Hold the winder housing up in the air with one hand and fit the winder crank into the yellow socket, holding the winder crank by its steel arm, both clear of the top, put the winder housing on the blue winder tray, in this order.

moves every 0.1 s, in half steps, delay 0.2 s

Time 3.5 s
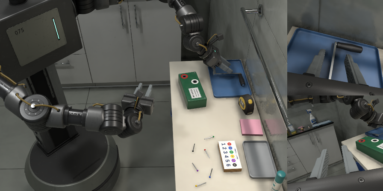C543 R485703479527505596596503473029e400680424 L578729529576565494497494400042e512659592

L515526497
L515528497
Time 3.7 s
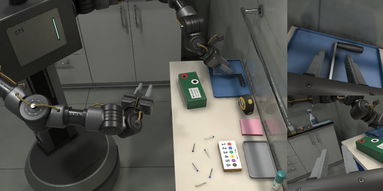C543 R485703479527505596596503473029e400680424 L579731529576565494497494400042e512660591

L514524499
L510516500
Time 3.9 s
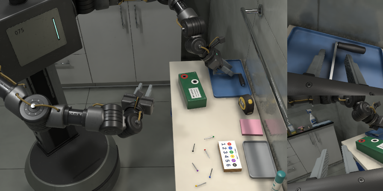C543 R485703479527505596596503473029e400680424 L581733529576565494497494400042e512661590

L506510501
hold
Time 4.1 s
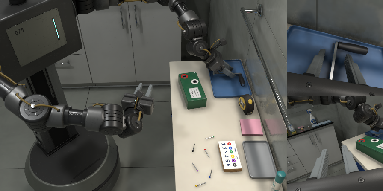C543 R485704479527505596596503473029e400680424 L582736529576565494497494400042e512662589

hold
hold
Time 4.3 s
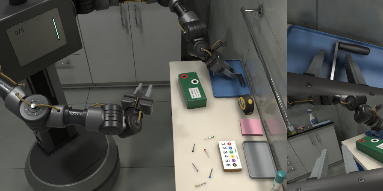C543 R485703479527505596596503473029e400680424 L583737529576565494497494400042e512663589

hold
L500498500502500500460
L500498500502500500460
L500500498500500500460
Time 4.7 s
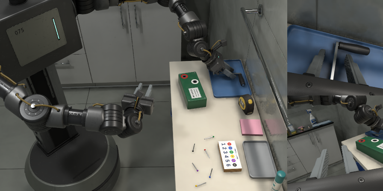C543 R485703479527505596596503473029e400680424 L583737529576565494497494400042e512662589

L500500498500500500468
L498500500
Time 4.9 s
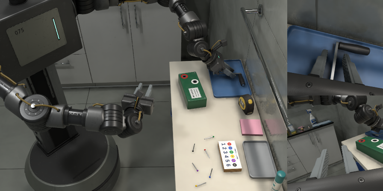C543 R485704479527505596596503473029e400680424 L583737529576565494497495400018e512662588

hold
L498498500
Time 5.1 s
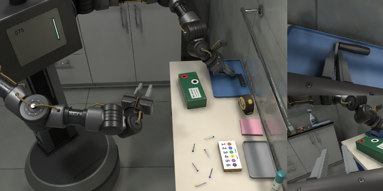C543 R485704479527505596596503473029e400680424 L583737529576565494497495400005e512663588

L498488500
L494476501
L484460497498504500500
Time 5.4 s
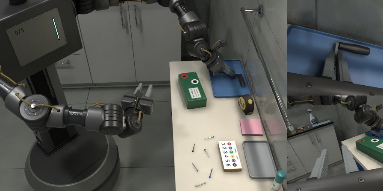C543 R485704479527505596596503473029e400680424 L583737529576565494497495400005e512663588

L475452493496508497500
L464446485493514495500
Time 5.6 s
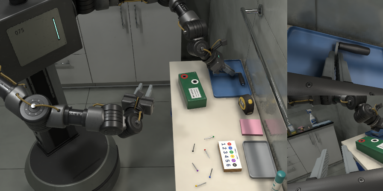C543 R486704479527505596596503473029e400680424 L582734529576565494497495400005e512661590

L453448477491520492500
L445456469487528492500
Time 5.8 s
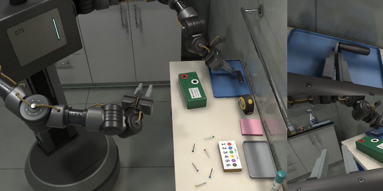C543 R485704479527505596596503473029e400680424 L579729528576564490493493400005e511659594

L439464464486534489500
L435468464486536489500
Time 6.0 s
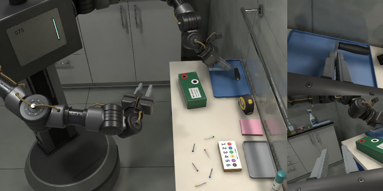C543 R485704479527505596596503473029e400680424 L574724525577561482485490402005e509658599

L434468461486538489500
L432466461484538489500
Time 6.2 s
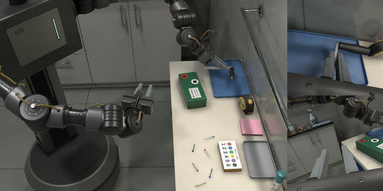C543 R485704479527505596596503473029e400680424 L569721522577558473476487404005e508658603

L432468461484538489500
L432466463484536489500
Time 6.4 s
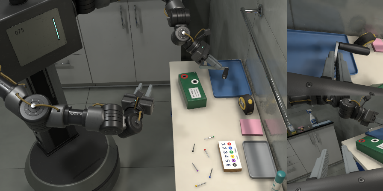C543 R485704479527505596596503473029e400680424 L561718518574553458461483410005e504659611

L434466463484536487500
L432468463484538487500
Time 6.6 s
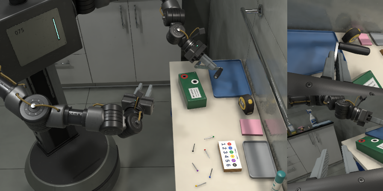C543 R485703479527505596596503473029e400680424 L554714514570548446449480416005e502659615

L430468463486538487500
L429468465486536489500
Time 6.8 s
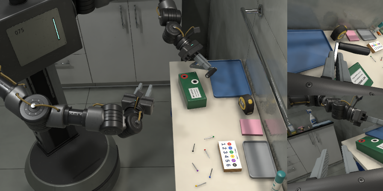C543 R485703479527505596596503473029e400680424 L549712511566543438441478422005e501660616

L429472465484536489500
L429476465484538489500
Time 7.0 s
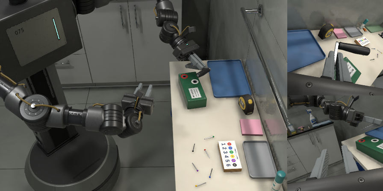C543 R485704479527505596596503473029e400680424 L541708506557536426428478434005e499660619

L431480467484536489500
L429482467486536489500
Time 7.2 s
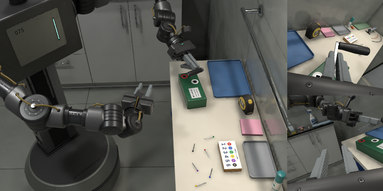C543 R485703479527505596596503473029e400680424 L533705503548530417420477445005e499661620

L427484468486536487500e508504489
L427484468486538487500
